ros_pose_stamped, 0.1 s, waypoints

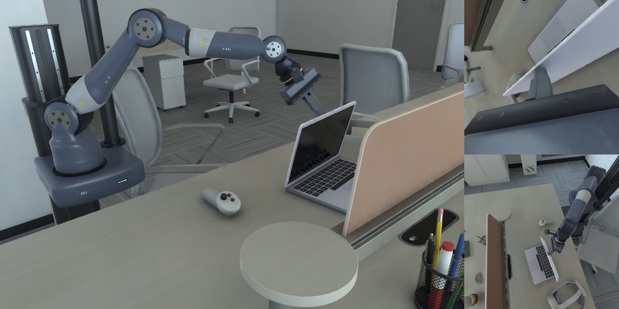R 563 550 957, 46 41 -79, -16 -84 -52, 0. Camera 1211 -247 1268, -74 55 -39, 61 79 -4
pose: {position: {x: 0.5627, y: 0.5496, z: 0.9571}, orientation: {x: -0.936, y: 0.140, z: -0.207, w: 0.249}}
gripper: {position: 0.0000}

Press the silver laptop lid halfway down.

pose: {position: {x: 0.6108, y: 0.5557, z: 0.9432}, orientation: {x: -0.937, y: 0.133, z: -0.206, w: 0.250}}
